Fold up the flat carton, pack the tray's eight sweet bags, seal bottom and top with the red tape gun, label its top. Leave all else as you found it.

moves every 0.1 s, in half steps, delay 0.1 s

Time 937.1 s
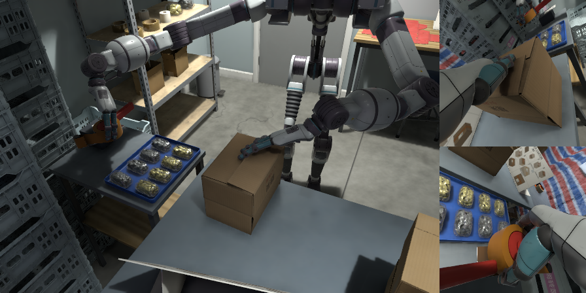C538 R382685523486599491543498410100t521499653i530621655m506618655e443636637 L539692467479597487598521505035t573372591i538322619m506310624e677664519

R591434457508524464500 Lt499500501m500501502
R597440456509524462500
R599442456509524462500e501494489 Lm500502503
R596440457507524463500e499492493 Lt500501501m500504505
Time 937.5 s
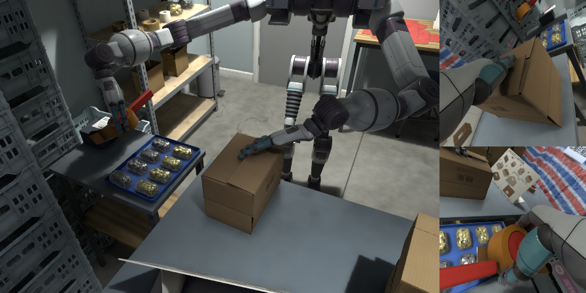C538 R404672514512599498525495403100t521499653i530621655m506618655e443634635 L539692467479597487598521505036t573372591i538322619m506310624e677664519

R596440457507524463500e501496494 Li500502502
R597442460509524462500e503500490 Lt499501501m499504506
R598442458509524462500e503500490 Lt499500501i499502502m499506507
R597442456507524463500 Lt498500501m500505506
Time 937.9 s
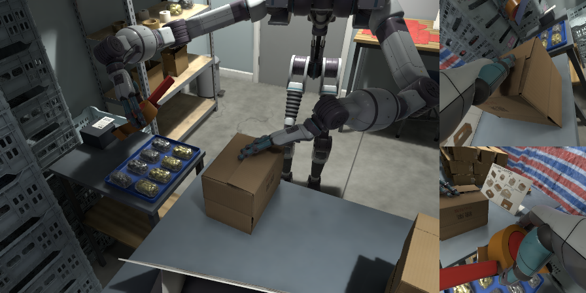C538 R426658505538592499505497400100t520499653i530621655m505618655e443634633 L539692467479597487598522505036t573373592i538322619m506310626e677664519

R595446455507524463500
R589452449507524463500 Lt499500500i500502502
R581458441508524464500t504542498i499477503 Lt498499500m500505505
R573466431508524464500
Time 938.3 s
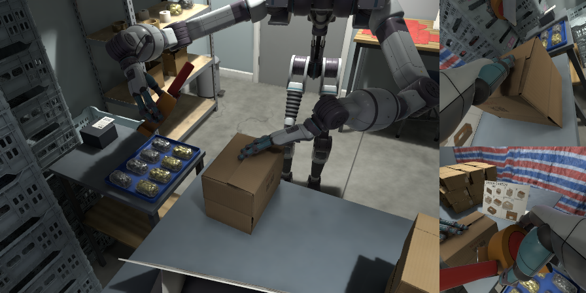C538 R446647493561579494486504401100t520499653i530621655m505618655e445636628 L539692467479597487598522504035t571372592i537323619m506310626e677664519

R568474419508522466500e518512444
R558484408507520468500e523512433 Lt501500500i500502503
R549490397506522469500e531514422
R542498389506522469500e537514414 Lt502500500
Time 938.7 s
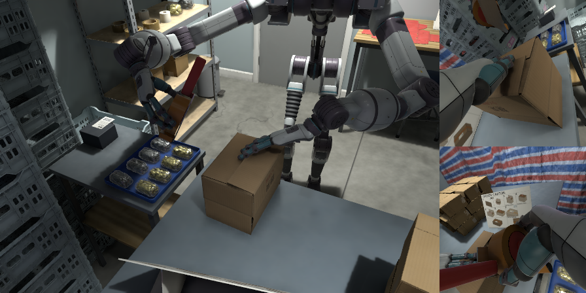C538 R460643473577562487473515405100t520500653i530621655m505618655e450639612 L539692467479597487597522505035t571372592i538323619m506311626e677664519

R538500383506522469500 Lt502501500
R537506382508522470500 Lt502501499i500502502
R537504380507522472500 Li500502502m500504505
R537506380507522472500t506542498i498476503m501487500
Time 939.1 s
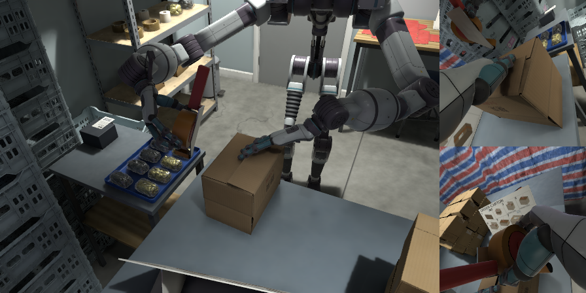C538 R469642447587544478463527411100t520500653i530621655m505618655e461640591 L539692467479597487597522504035t573372591i538323620m506311626e677664519

R537506380505524471500 Lt498499500
R538512388507524472500e562488417 Lt499500500
R540524397506520474500e565488425 Li499502502
R542548418504516482500 Lm499505505
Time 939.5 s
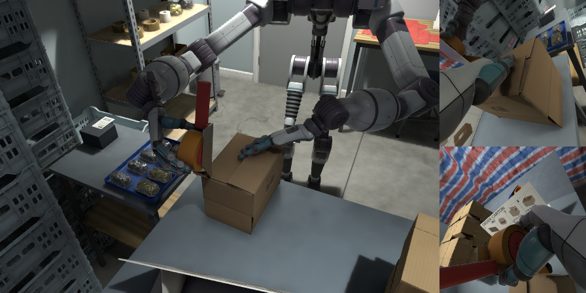C538 R478644423591526466458540419100t521499653i529622655m505618655e476637571 L539692467479597487597522504035t572372591i538323619m507310626e677664519

R545582444
R534578470 Lt500499501
R515542487 Lt503501500
Lt500500501
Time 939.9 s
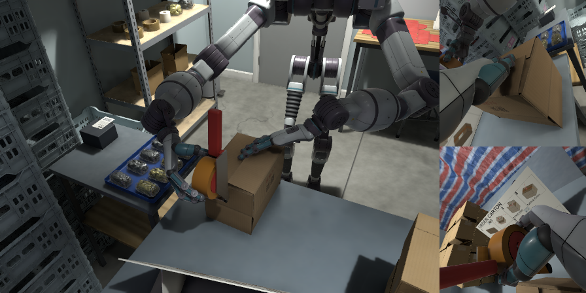C538 R485658414590523463457543421100t521499653i529622655m505618655e484641565 L539692467479597487597522504035t572372591i537323619m506310626e677664519

R499498502 Lt499499501
hold
R504512506 L501512498501498498500
R512528517 L498518499503500504500i500502503
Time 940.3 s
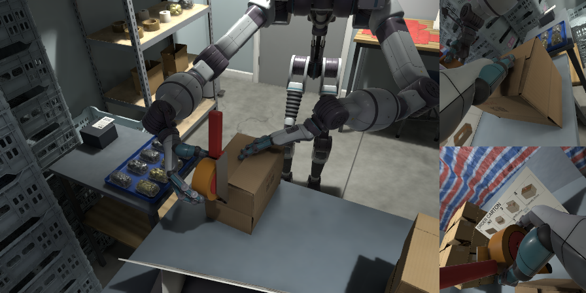C538 R485658415590524463456542421100t521499653i529622655m505618655e483642566 L539692467478597487597523505035t572372592i537323619m506311626e677664519

R515534525 L498522499505500509500t500500501m500504505
R514522527 L498524499506498512500
R514508527 L500522500505498507500t501501500i500502502
R514504527 L500516500i500501501
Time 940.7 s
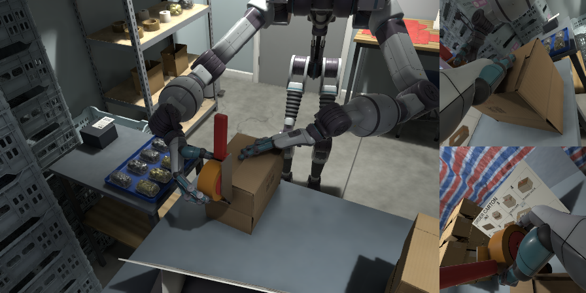C538 R489664420590524463456542421100t520500653i529622655m506618655e479650574 L538695467469594490595532505035t574372591i538323620m507311626e678669523

R513488519e479506525 Lt498499501
R508470511e484488510 L501510498500498496500
R505452504501498498500e488482506 Lt497499501
R505446507495498502500t511541498m499485499e485486508 Lt498500501i499502502m498503504
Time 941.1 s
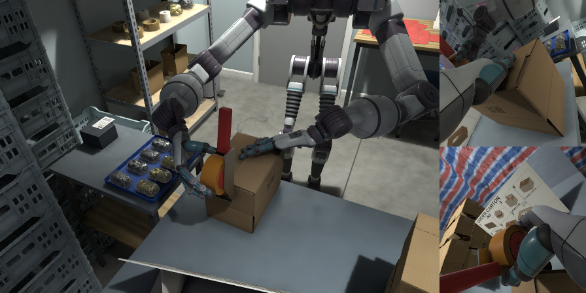C538 R490658423589524462455539420100t516500653i530622655m507619655e476650578 L538695467467594490594533505035t574372591i538323620m508311626e679670523

R508448515488498506500
R511446523480500510500 Lm497503503
R518458533473500514500t511541498 Lt498500501i499502502m497505505
R521478544468498516500 Lm497504504
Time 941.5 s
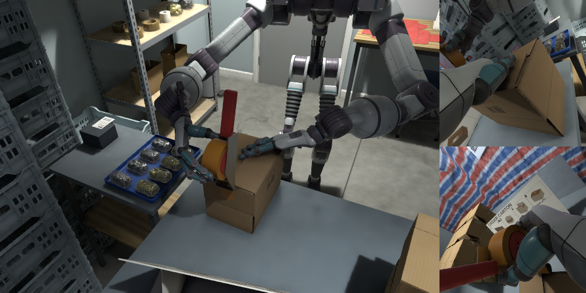C538 R493647428587526458452522415100t521499653i529621655m505618655e471653585 L538695468467594490594533505035t573372592i538323619m507311626e679670523

R527494551465498517500 Lm498503503
R530500552465498518500t505542498m500488500 Lm498503503
R526504548466498515500e496550558
R521516539472498511500
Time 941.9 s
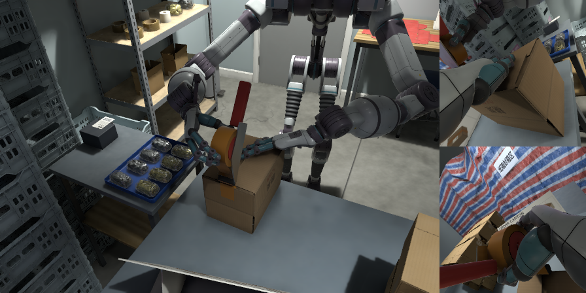C538 R499647438583527451452492413100t522499653i528621655m505618655e468664599 L538695468468594490594533505035t572372592i538323619m506311626e678670523

R517524530477500511500 Li499501502
R515530525480498510500t504542498i500477503
R512526517484498506500 Lt501500500
R505520507 Li500501501
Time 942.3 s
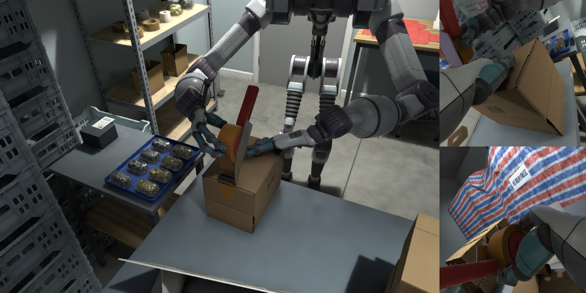C538 R501651445581525447453473416100t522499653i530621655m506618655e471673606 L538695468468594490594533505036t572372592i537322619m506310626e679670523

Li500502502
Lt500500499
R501512494 Lt501500499i500502502m500503504
R504512497 L500496496t499500500
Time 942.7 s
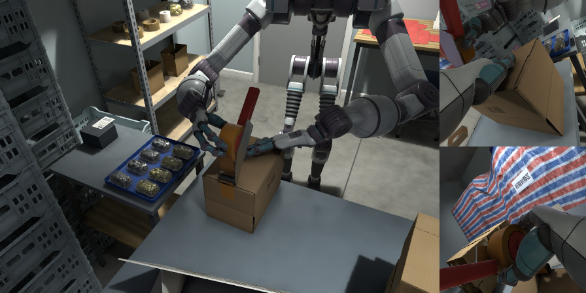C538 R502651445581525446453472416100t522499653i530621655m506618655e472674606 L538695468468594490594533505036t573372592i537322619m505310626e678670523

R509510504504498497500 L500476496
R512510512 L518464491500498491500i501502501m500502502
R515510520 L552468480498494486500i501499499m500499499e535462483
R521510530506498496500 L570480474496492485500m501498497e545462489
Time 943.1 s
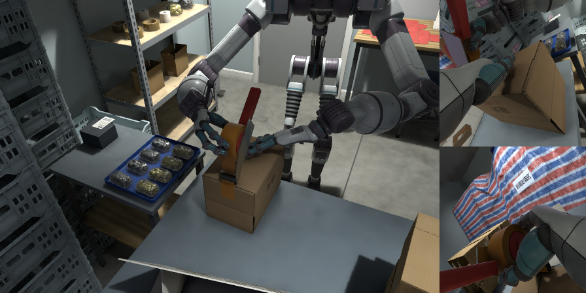C538 R504651448581525447453471416100t520500653i531621655m506618655e471675609 L543690465474596488596527507033t572372592i538324621m506313629e682665520

R526510539 L570492474496492485500m501498497
R528510549 L552512480499496488500
R530510557e470490554 L526534488m500499499
R534510563e470488559 L509536495
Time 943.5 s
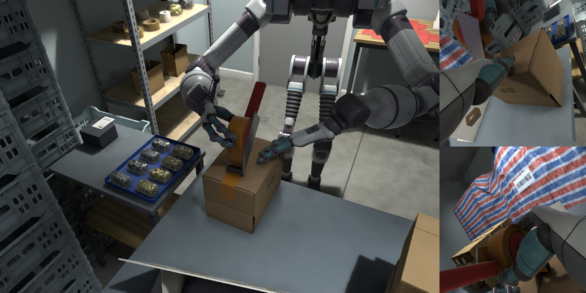C538 R510651458581525447453472416100t520500653i531621655m506618655e466674620 L555692461481597486597520510036t572372592i538322619m506310625e689662521

R535510566e473488560 L502520496
R537510567e479490558 L501514498
R536512564 L501512498500498496500i499503504m499503504
R536512564 Li499504505m499504505
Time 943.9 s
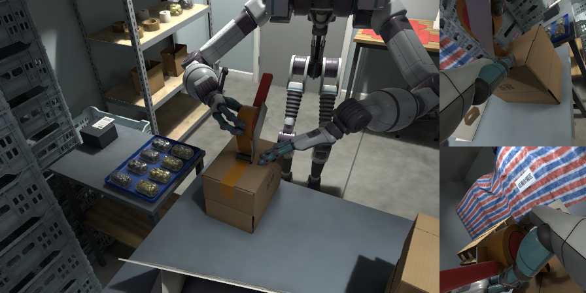C538 R517651473581525446453471416100t520500653i531621655m506618655e461673633 L555693461480597485597522510038t572372592i538320616m507308622e690663522

R536510564
R536510564
R534512563 Lm500505505
R534512563 Li499505506m500505506
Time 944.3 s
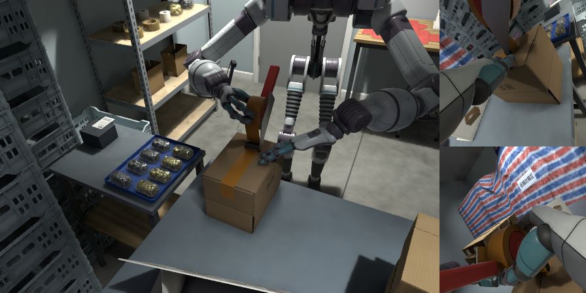C538 R525651488581524447453471416100t520500653i531621655m506618655e463678645 L555693461479597485597523510038t572372592i538320617m506308623e690663522

R535510566 L499510497m500506506
R536510564505498498500 Li500506506m500506507
R537508562502498501500t507542498i496477503m500487500
R529524550500498500500 Li500506506m500506507
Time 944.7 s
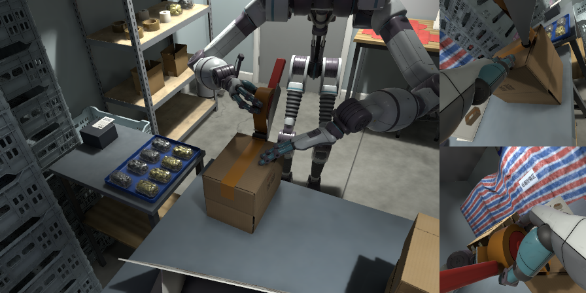C538 R533651503581525447454470416100t521499653i530621655m505618655e468683657 L555693461479597485597523510036t572372592i537322618m506310625e690663522

R518552531498498499500 Li500506507
R505562509497498501500 Li500506507
R494556490
R489536477500500500500
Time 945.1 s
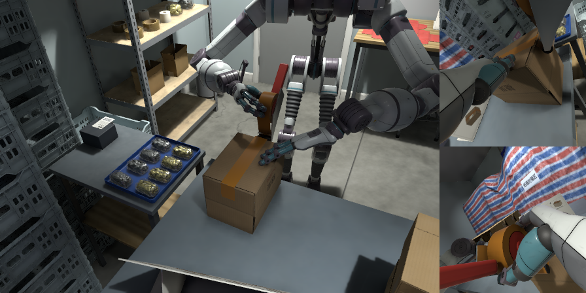C538 R534663506581525447455468417100t523499653i528622655m505617655e468683663 L555693461478596485597523510035t572372592i537323619m506310626e690663522

R487516472
R486504473503500499500t503542498i500476503
R489500481
R487496481509500495500t497543497i501477503m502490499
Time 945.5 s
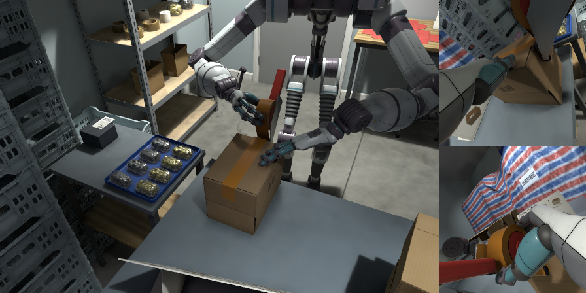C538 R532665502581525447455470416100t527499653i527621655m504616655e466681659 L555693460478596485597523511035t572372592i536323619m504310626e690663522

R483490472521500488500 Lm502505506
R480486464530500483500t496543498 Lm503505506
R478486458535500483500 Li502506507
R486486478526502488500 Li503506507
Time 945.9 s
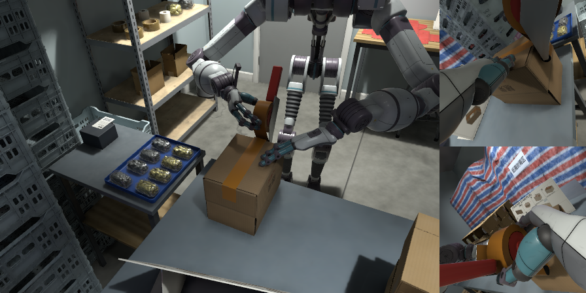C538 R529663495585525454453495412100t524498653i528620655m505616655e464679651 L555693460479596485597523512035t572372592i536323619m504310626e690663522

R505484513t497543498 Lm504505505
R519480538496502503500 Lm504505505
R526480548494500504500t503542498i500478503m502487500
R519486538
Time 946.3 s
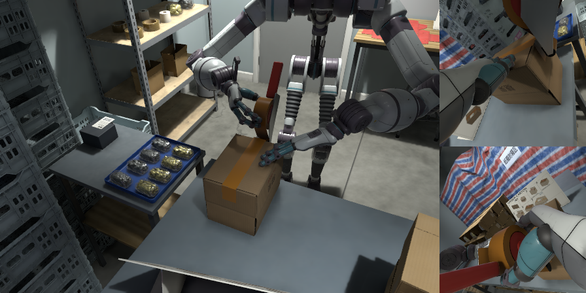C538 R532659502585526454453498412100t517499653i530621655m505618655e465680655 L555693460478596485596524512035t572372592i537323620m506311626e690664522

R510494516497500501500 Li502506506
R502498501t506542499i498478503
hold
Rt507542499 Lm503505505
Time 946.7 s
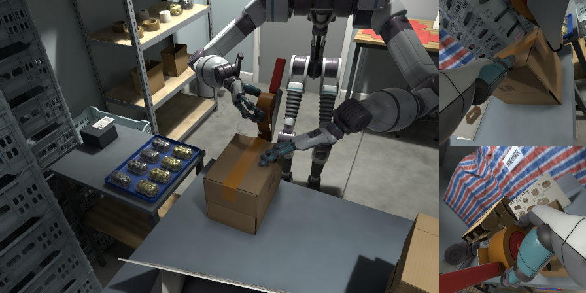C538 R533658504585526453452496412100t517499653i530621655m505618655e466681657 L555693460478596485597524511035t572372592i538323619m506311626e690664522

hold
hold
R503500499
R504498497t507542498 Lm503505506
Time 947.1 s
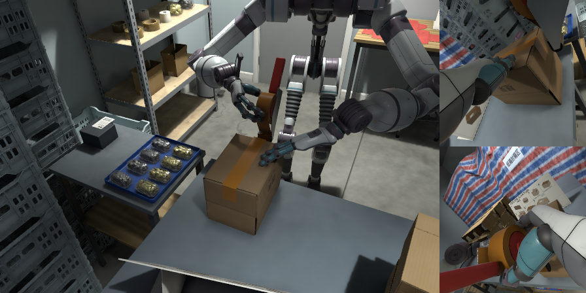C538 R533658504585526453453496412100t518499653i530621655m505618655e466681657 L555693460478596485597524512035t572372592i538323619m506311626e690664522

hold
hold
Li501506506
R492500503501498503500 L499510502
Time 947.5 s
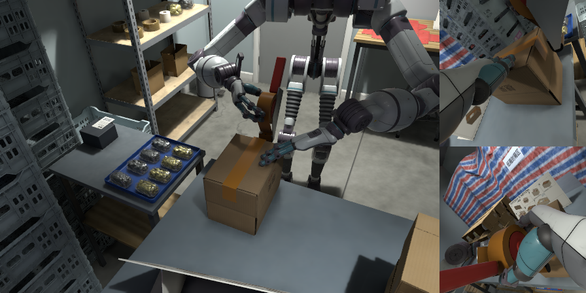C538 R534658503585526453453496412100t520499653i530621655m505618655e466681656 L555693460478596485596524512035t572372592i538323619m506311626e690664522

R451494519500490522500e459448520 L499492502m502505505
R408486534500480542500e447426532 L505472498m502504505
R390480545500476551500e442410537 L533458478502500492500i500505505
R390480545501474554500e441398534 L560456458500498496500i499499499m499498498
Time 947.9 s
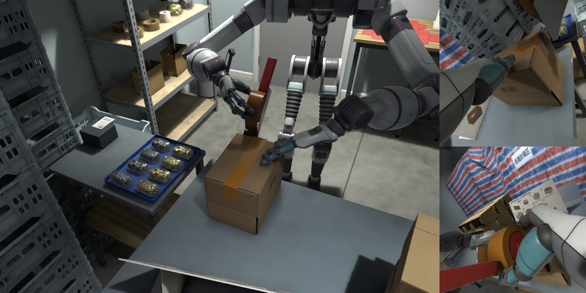C538 R517657510580547463465486407100t520499653i530621655m505618655e456668662 L558688458481597485597521511030t572372592i539329625m508314631e691660520

R392486539502474552500 L566480454497506505500i499495495m498497496
R391492532501476549500 L552510461496518513500i499494495m498496496
R387504523501480540500 L523536471492530521500i499496496m499498497
R380512513500484533500 L495544478489538528500
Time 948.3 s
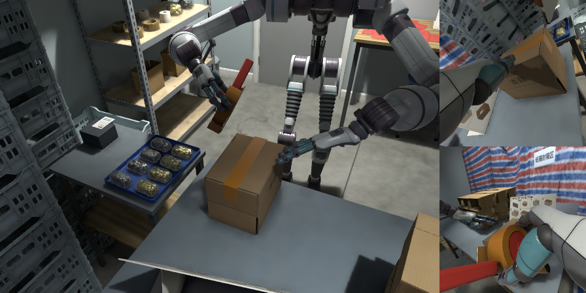C538 R493657518563574475488477403100t521499653i530621655m506617655e448650667 L568687450470594485595530498036t572372592i538322619m506310626e696661523

R378520508501484529500 L485552481488542530500
R379520506501486529500 L483550481486544529500i500501500m500501500
R382522505501486529500 L484552479488544530500i500501500m500501500
R384520506501486529500 L485550480488542530500i501496495m500496494
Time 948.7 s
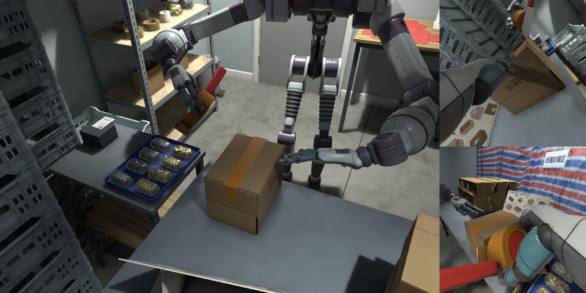C538 R466663520548586482504477403100t521499653i530621655m506617655e447648665 L564697446445583491580549465030t572372592i537328626m506317634e682671525

R393520506500488527500 L484546483489538528500
R404518505499490524500 L483542485491534524500
R404518505501490525500 L486532489491526518500i500501500
R395520507500488527500 L491516496i500501500
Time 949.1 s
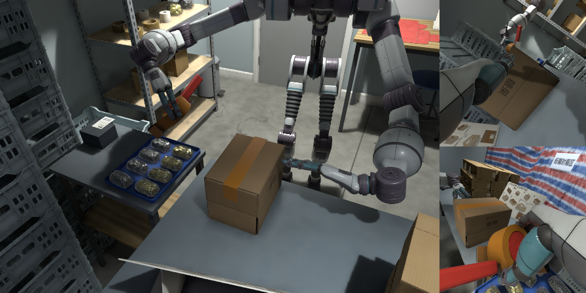C538 R446668521535593485516478404100t522499653i530621655m506617655e446647662 L561705443429571500559559444032t572372592i537325623m506314631e665671522

R387522508501488529500 L497504501498504499500i500501500m500501500
R386522507500488531500e494488466 Li501494492m500496495
R386522507500488531500e495488464 L500500500501500498500
R384524506501488529500e497492461
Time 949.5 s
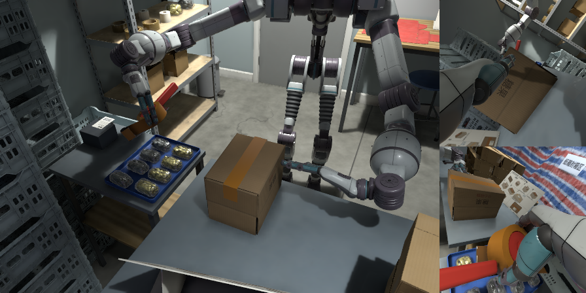C538 R418674523513598488531484406100t522499653i530621655m506617655e445646653 L560706442428570502556559442031t572372592i537327625m506315632e659668520

R382524505501488529500e498492457
R384524506500486531500e499492451
R387524508500486531500e501490452 Li500501500m500501500
R392530508500488531500t502543498i498477503e501490452 Li500497495
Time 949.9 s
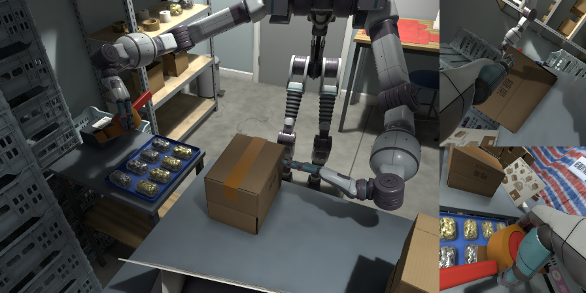C538 R391680525494599488543492410100t522499653i530622655m506617655e445644642 L560706442429570502556559442031t572372592i537327625m506315631e659668520

R404542505501490529500e504494455 Lm500496494
R425558504500492522500e507502463
R450578503501496516500
R472598502 Li500501500
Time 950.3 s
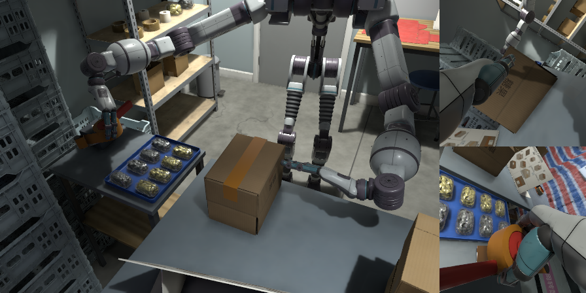C538 R374694526479597487550499413100t522499653i529622655m506617655e447645633 L560706442429570502556559442032t572372592i537326624m506315631e660668520

R489612499500500504500t500524501i499487502m501493500 Li500497495
R496612500t500502500i500499500m500499500 Lm500501500
R500594500t500499500i500501500m500501500 Lm500496495
R503564499
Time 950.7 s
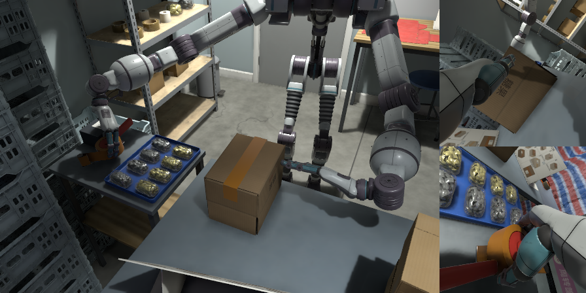C538 R372717526478597487550499414104t523497653i530623655m506618656e451652627 L560706442429570502556559442030t572372592i537326624m506317634e660668520

R503536499t500500501i500501501m500501500
R502516501m500501500
Rt500498500i500503499m500505500 Li500501500m500501500
Rt500492499i500503499m500509500 Li501496495
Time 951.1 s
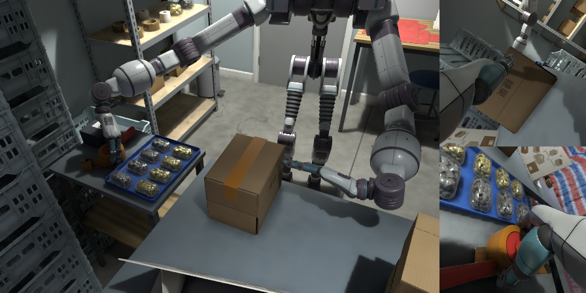C538 R373721526478597487550500413110t522494653i529627654m506620656e452654625 L560706443428570502556559442031t572372592i537327625m506315631e659668520

Rt500491498i500504499m500510499 Lm500496494
Rt500491497 Lt503501500i500496495m500493492
Ri501501499 Lt521519511i498507507m500498497
Rt502498499 Lt527553533i496521518m500517512
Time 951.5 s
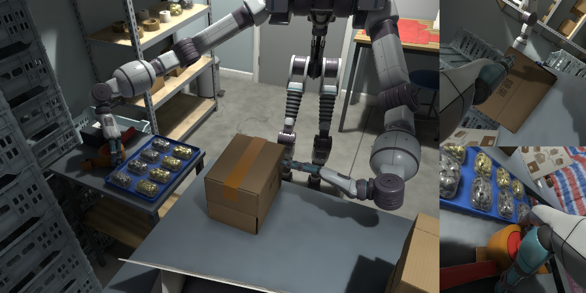C538 R373722526478597487550500413119t522483650i530630653m506630655e452654625 L560706442428570502556559442034t578376594i536329627m506315632e659668520

Rt501502501 Lt505588552i494531522m499536520
Rt499504502 Lt454607550i495529517m499548518
Rt498505502 Lt426592529i497521510m500535509
Rt502504502i500504499 Lt444552509m500519503
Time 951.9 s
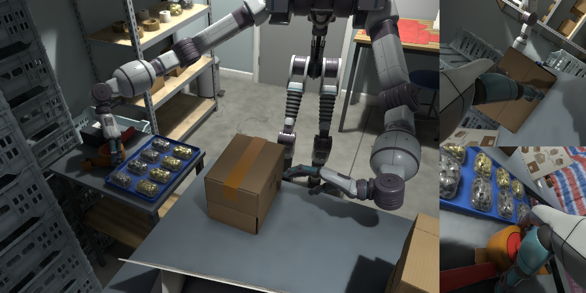C538 R373722526478597487550500413119t521484651i530628654m506630655e452654625 L560706442428570502556559442102t554488655i530369653m506364654e659668520

Rt501504502 Lt468524497
Lt489510497
R500484500t500504501 L478500494t494499499i500503500m500504500
R501450498 L434500480t498492500i500506500m500507500
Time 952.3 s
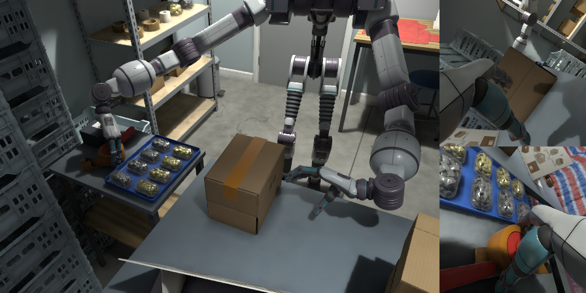C538 R373721526477597487550500413119t522487652i530630653m506630655e452654626 L559706442428570502556559442119t522512652i530374655m506370654e658668520

R498420499t499504501i499500500m500497500 L419498479t499488501i500508500m500510500
R497406501i500499500m500494500e479464525 L450498489t500489501i500507499m500510500
R504402500m500491500 Li500508499m500511500
R521400493499498497500m500489500 Li500509500m500511500
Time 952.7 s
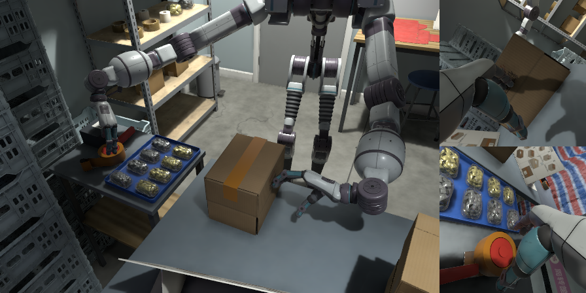C538 R372701526477596487550500413115t521491653i530629654m506624655e448647632 L547706439428570502556559442093t521497655i530385655m506383654e643660517

R542422482495492496500m500489500 Lt500499498i500510500m500511500
R564460469488484492500m500489500 Lt500495499i500505500m500505500
R583492460482476487500m500489500 Lt500492500i500504500m500505500
R596508453480474486500t500501500i500498501m500495500 Lt500499500m500501500
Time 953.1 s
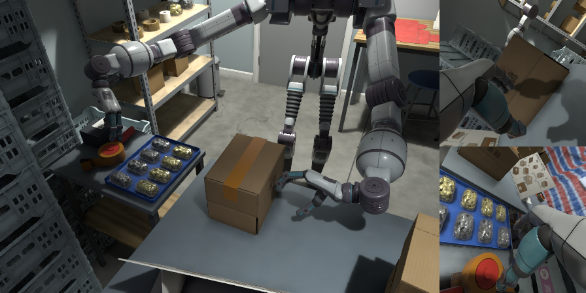C538 R386690520484596477559491420108t521491653i530629653m506610655e448649635 L548706439428570502556559442080t521493653i529394655m506393654e644661517

R601508451480474486500t500515503i499486503e516536494 Lt500488500i500510499m500506499
R607508449483474485500t500501500i500495501m500499500 Lt500499500i500502500m500502500
R604508450482474487500t500502500i500496500m500495500 Lt500497500m500502500
R604512450480474486500t500501499i500498499 Lt500501500
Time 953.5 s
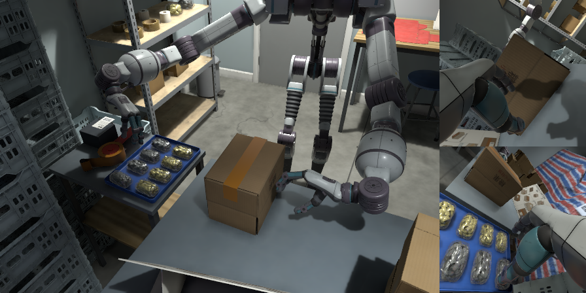C538 R409691508498593463571475435098t521496654i530622655m506606655e452657633 L548706439428570502556559442071t521488654i529398655m506396654e644660517

R602512449481474484500t500507499i500492499m500497500 Lt500499500
R602512449481474484500t500509500i500490500
R602510449482474487500t500509500i500490500e532536460
R602508449482474487500t500509500i500495500e532532457
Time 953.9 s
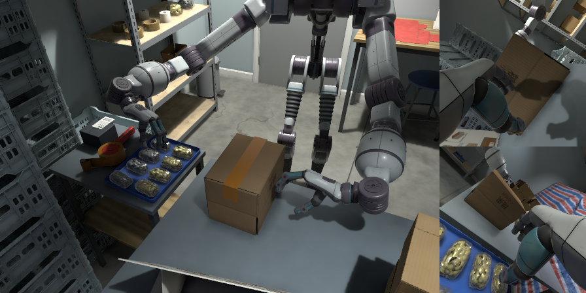C538 R433693496516586451579459454081t521505654i530610655m506603655e459666625 L548706439428570502556559442071t521488654i529397655m506396654e644660517

R602508449482474487500t500507500i500496500
R602512449482476487500t500502500i500496500
R600512448482476487500t500502500i500495500
R598514447482474487500t501512499i500492500m500495499
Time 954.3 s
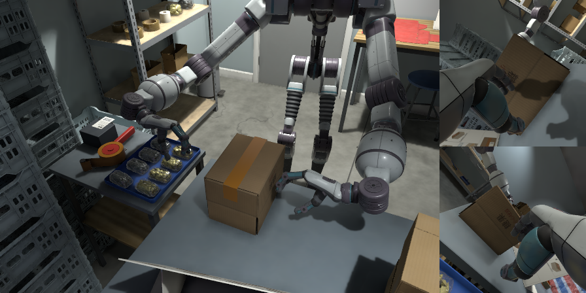C538 R456695485534576444581447476073t521511654i530605655m506603655e467673614 L548706439428570502556559442071t521488654i529397655m506396654e644661517

R592528451485478490500t500498500i500499500m500499500
R582558459492488494500t500499500m500501500e542524463
R559562470i500502500
R527534486
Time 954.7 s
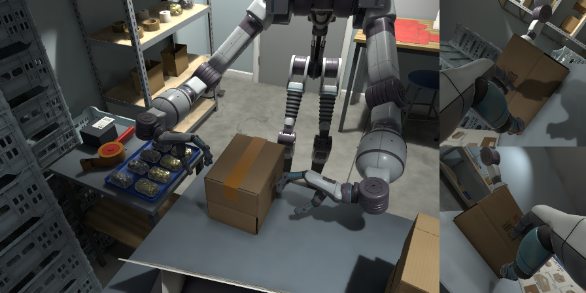C538 R474705476543570443580441489070t521513654i530603655m506603654e477678604 L548706439428570502556559442071t521488654i529397655m506397654e644661517

hold
hold
hold
hold
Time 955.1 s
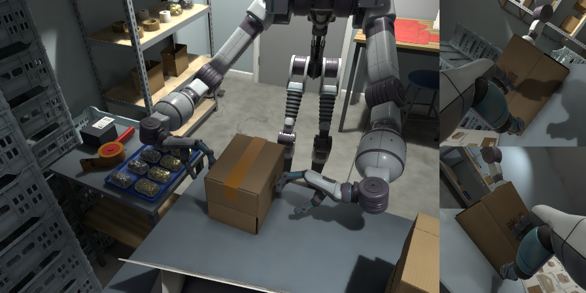C538 R474705475543570443580441488070t521513654i530603655m506603654e477679604 L548706439428570502556559442071t521488654i529397655m506396654e644660517

hold
L503500499
hold
L501500498
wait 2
